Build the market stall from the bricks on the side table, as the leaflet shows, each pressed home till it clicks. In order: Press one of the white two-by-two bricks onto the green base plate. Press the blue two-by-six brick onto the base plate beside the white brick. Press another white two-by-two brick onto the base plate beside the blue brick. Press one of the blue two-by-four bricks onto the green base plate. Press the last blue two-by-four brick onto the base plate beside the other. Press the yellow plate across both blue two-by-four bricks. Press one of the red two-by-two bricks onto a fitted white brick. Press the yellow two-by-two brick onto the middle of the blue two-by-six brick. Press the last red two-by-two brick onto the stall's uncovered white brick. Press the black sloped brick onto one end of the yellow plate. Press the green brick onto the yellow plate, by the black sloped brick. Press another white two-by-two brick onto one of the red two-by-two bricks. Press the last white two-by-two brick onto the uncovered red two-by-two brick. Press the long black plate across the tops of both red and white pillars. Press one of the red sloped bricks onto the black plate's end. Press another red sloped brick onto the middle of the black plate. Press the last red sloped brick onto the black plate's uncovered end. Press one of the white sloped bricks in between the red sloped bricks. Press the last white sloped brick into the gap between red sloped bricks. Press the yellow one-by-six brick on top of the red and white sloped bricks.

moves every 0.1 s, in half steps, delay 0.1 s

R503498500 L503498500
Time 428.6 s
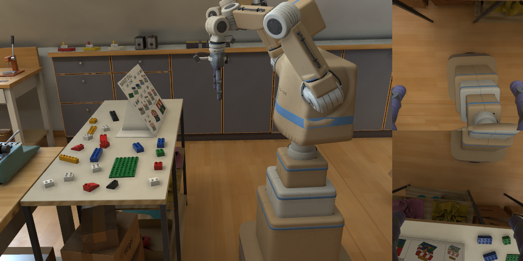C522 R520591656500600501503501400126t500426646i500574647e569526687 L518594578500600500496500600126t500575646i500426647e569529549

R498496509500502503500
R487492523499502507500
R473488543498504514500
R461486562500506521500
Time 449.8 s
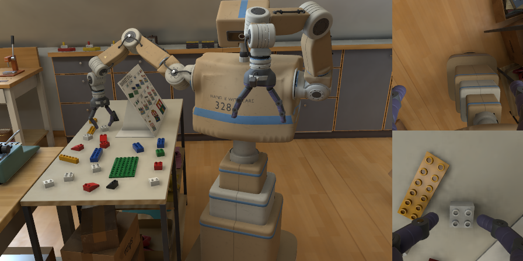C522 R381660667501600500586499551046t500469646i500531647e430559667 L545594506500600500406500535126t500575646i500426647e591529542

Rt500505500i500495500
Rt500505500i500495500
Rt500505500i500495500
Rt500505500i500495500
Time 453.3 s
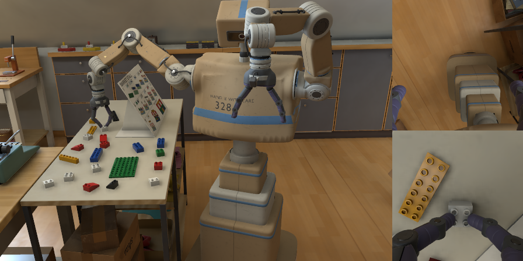C522 R380659667501600500586499551014t500489646i500520647e430558667 L545594506500600500406500535126t500575646i500426647e591529542

Rt500476500i500517500
Rt500478501i500519502
Rt500491500i500510501
Rt500498500i500503500
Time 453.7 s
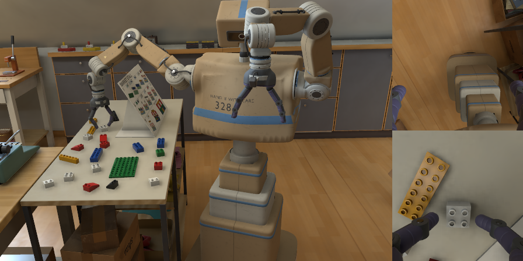C522 R380660667501600500586499551051t500465646i500533646e430559667 L545594506500600500406500535126t500575646i500426647e591529542

Rt500501500
R503494500
R503492500
R501486501
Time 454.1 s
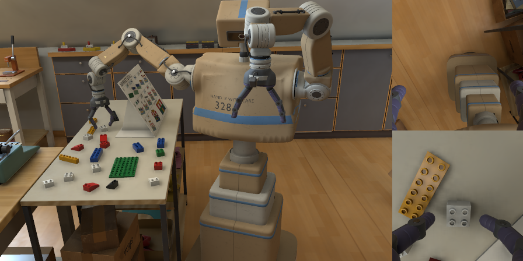C522 R380659667501600500586500551055t500463646i500535647e430558667 L545594506500600500406500535126t500575646i500426647e591529542

R501480501
R503476503
R504470501
R503474500
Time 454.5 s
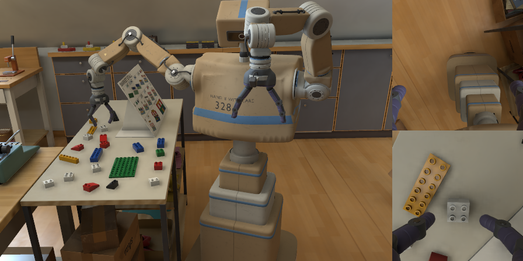C522 R381655667500600500586500551055t500463646i500535647e431556666 L545594506500600500406500535126t500575646i500426647e591529542

R501484501
hold
hold
R503496500
hold
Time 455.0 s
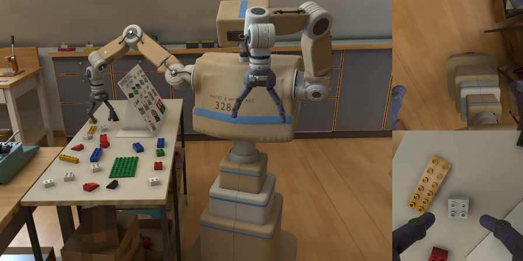C522 R380653667501600500586499551055t500463646i500535647e431555666 L545594506500600500406500535126t500575646i500426647e591529542

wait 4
R503498503
hold
R503496503
hold
hold
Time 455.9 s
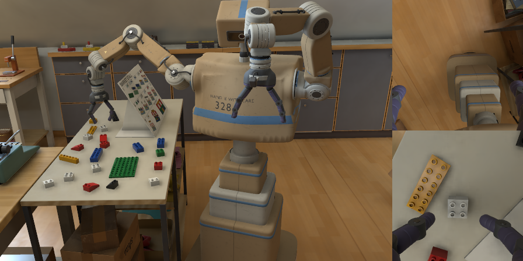C522 R381653667501600500586499551055t500463646i500535647e432555666 L545594506500600500406500535126t500575646i500426647e591529542

R499502499
R496508496
R497516497
R501522499
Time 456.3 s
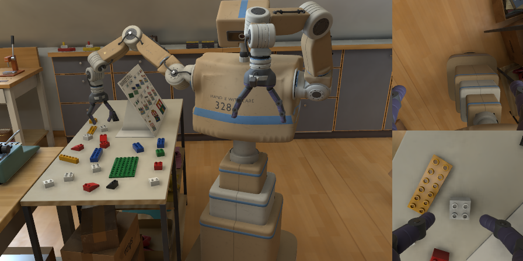C522 R380654667501600500586499551055t500463646i500535647e431555666 L545594506500600500406500535126t500575646i500426647e591529542

R503524500
R503520500
R503510500
hold
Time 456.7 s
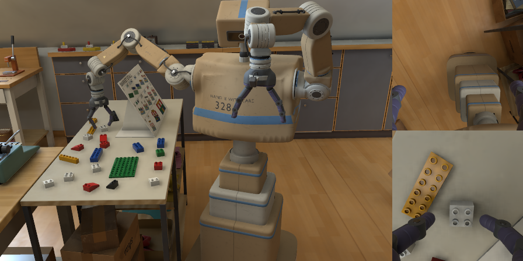C522 R380659666501600500586499551055t500463646i500535647e429558666 L545594506500600500406500535126t500575646i500426647e591529542

hold
hold
Rt500505500i500495500
R501498501
Rt500505500i500495500
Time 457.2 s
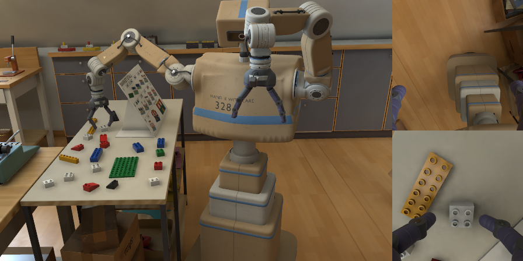C522 R380660667501600500586499551051t500466646i500534647e429559666 L545594506500600500406500535126t500575646i500426647e591529542

Rt500505500i500495500
Rt500505500i500495500
Rt500505500i500495500
Rt500505500i500495500
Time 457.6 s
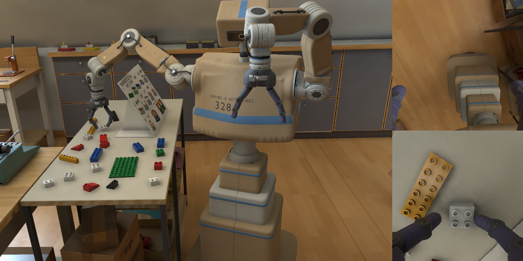C522 R380660667501600500586499551039t500472646i500528647e429559666 L545594506500600500406500535126t500575646i500426647e591529542

Rt500505500i500495500
Rt500505500i500495500
Rt500505500i500495500
Rt500505500i500495500
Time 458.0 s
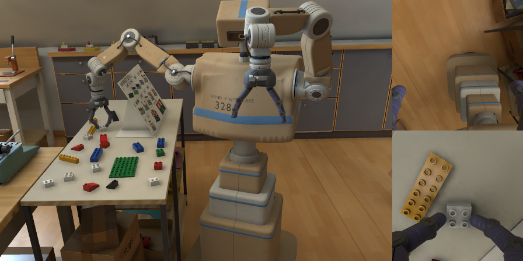C522 R380660667501600500586499551027t500478646i500522647e429559666 L545594506500600500406500535126t500575646i500426647e591529542

Rt500505500i500495500
Rt500504499i500494498
Rt500505498i500491497
Rt500507498i500490497
Rt500506498i500491497
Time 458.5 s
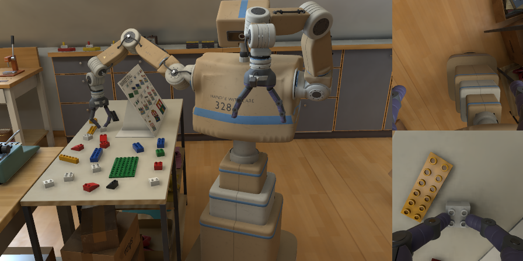C522 R380660667501600500586499551016t500484645i500517646e429559666 L545594506500600500406500535126t500575646i500426647e591529542

Rt500505498i500490497
Rt500506498i500489496
Rt500507498i500487496
Rt500508497i500486495
hold
Rt500509496i500484493
Rt500510496i500482493
hold
Rt500512495i500480491
hold
Rt500510495i500482492
R501498501t500498499i500496497
Rt500484501i500513500
Rt500480501i500519501
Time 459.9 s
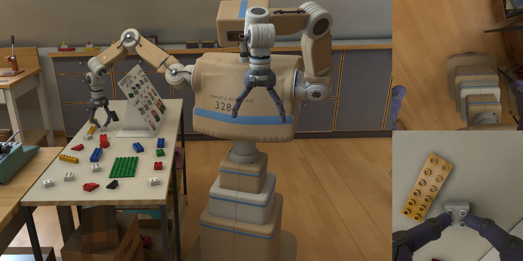C522 R379660667501600500586499551016t500483645i500516645e429559666 L545594506500600500406500535126t500575646i500426647e591529542

Rt500480501i500520502
Rt500491500i500511500
Rt500498500i500504500
hold
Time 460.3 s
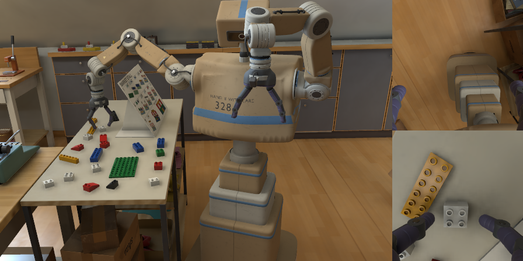C522 R379660667501600500586499551056t500463646i500535646e429559666 L545594506500600500406500535126t500575646i500426647e591529542

R503494500
R503492500
R504488501
R503482503
R503476503499500504500
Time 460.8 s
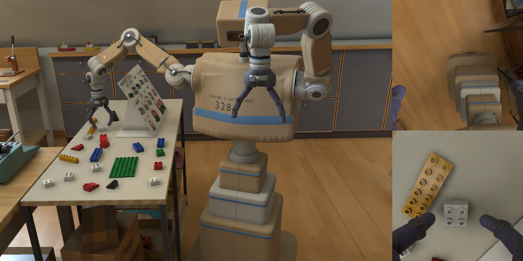C522 R380659667501600500586500551055t500464646i500536647e429558666 L545594506500600500406500535126t500575646i500426647e591529542

R504472501495500509500
R504474501495500509500
R501480501
hold
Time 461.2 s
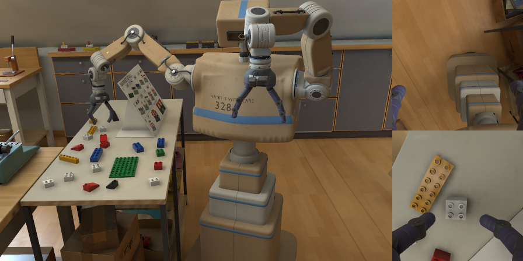C522 R380654667496600498586505551055t500464646i500536647e434555668 L545594506500600500406500535126t500575646i500426647e591529542

hold
R503496500
hold
hold
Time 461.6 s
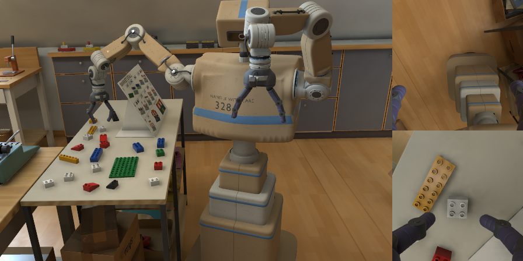C522 R380653667496600498586505551055t500464646i500536647e434554668 L545594506500600500406500535126t500575646i500426647e591529542

hold
R501498501499516499500
R501498501499536499500
R500496500499560499500
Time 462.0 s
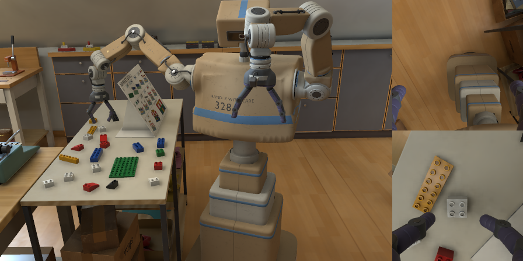C522 R380653667496600497590505544055t500464646i500536647e434555668 L545594506500600500406500535126t500575646i500426647e591529542

R499496499497578497500
R499498499497588495500
R499498499500588494500
R499496499500590494500
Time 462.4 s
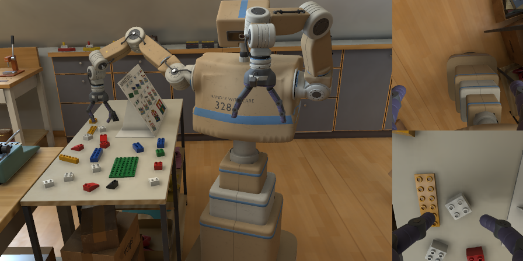C522 R379653666497600498599502486055t500464646i500536647e433558670 L545594506500600500406500535126t500575646i500426647e591529542

R499496499501588496500
R500498500501584496500
R499498499500574497500e487526502
R500498500501556499500
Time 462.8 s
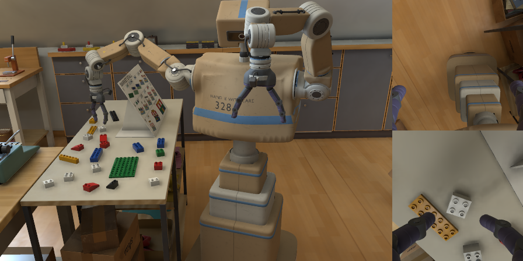C522 R378653666500600500570500429055t500464646i500536647e431562670 L545594506500600500406500535126t500575646i500426647e591529542

R501498501501538499500
R501496499500518500500
R503496500
R504496501500500500500
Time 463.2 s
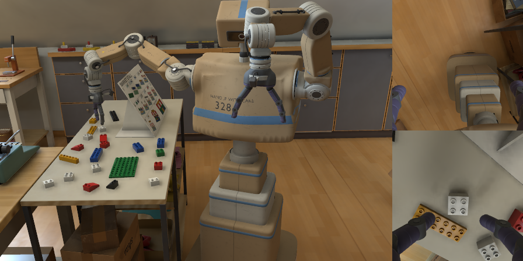C522 R378653666500600500551500414055t500464646i500536647e430564671 L545594506500600500406500535126t500575646i500426647e591529542

hold
R501498501
hold
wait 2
R505500507
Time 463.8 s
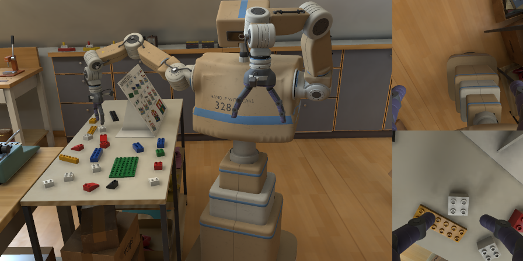C522 R378653666500600500551500414055t500464646i500536647e430565671 L545594506500600500406500535126t500575646i500426647e591530542

R506504511
R505512510
R504522504
R503524500
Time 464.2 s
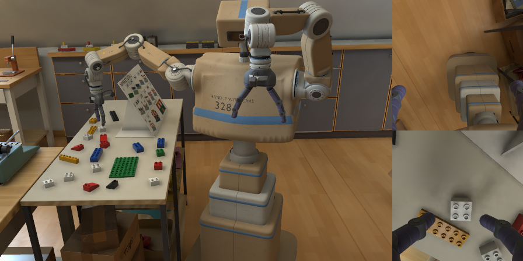C522 R378655668500600500551500414055t500464646i500536647e430565672 L545594506500600500406500535126t500575646i500426647e591529542

R503520500
R503510500
R501502501
hold
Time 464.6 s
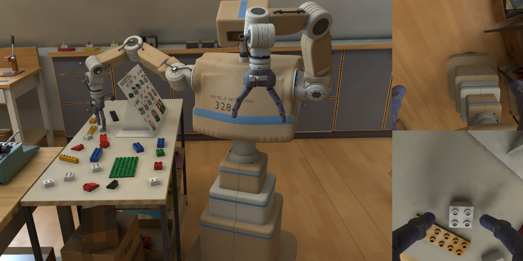C522 R378659667500600500551500414055t500464646i500536647e429568672 L545594506500600500406500535126t500575646i500426647e591530542

hold
R503496500t500505500i500495500
hold
Rt500505500i500495500
Rt500505500i500495500
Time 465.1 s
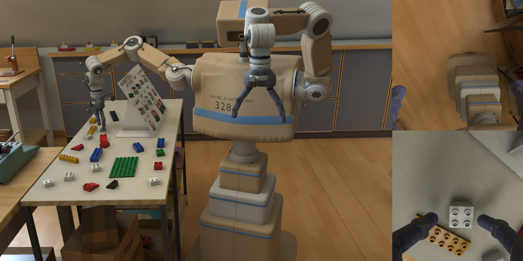C522 R378659667500600500551500414047t500468646i500532647e429568672 L545594506500600500406500535126t500575646i500426647e591530542

Rt500505500i500495500
Rt500505500i500495500
Rt500505500i500495500
Rt500505500i500495500
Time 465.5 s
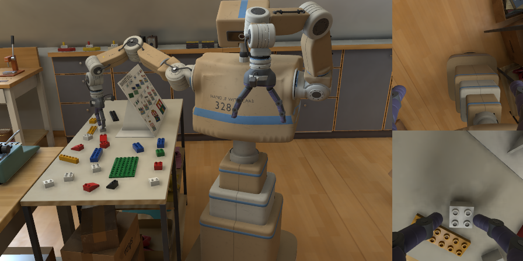C522 R378659667500600500551500414036t500474646i500526647e429568672 L545594506500600500406500535126t500575646i500426647e591530542

Rt500505500i500495500
Rt500505500i500495500
Rt500505500i500495500
Rt500505500i500495500
